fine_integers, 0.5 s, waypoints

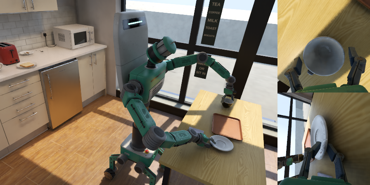R 599 -98 23, 68 57 -46, -35 -29 -89, 19. L 635 531 59, 16 -14 -98, -64 -77 1, 116. Base. Camera 561 -1238 924, -39 79 -47, 88 46 6
59932,-9792,2301,-18902,8910,-5395,1857,63469,53119,5869,28655,-10396,2983,11600,0,0,0

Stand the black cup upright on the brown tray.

60283,-9520,2191,-18824,8902,-5413,23,63563,53050,5540,28660,-10402,2999,7597,5,-16,3
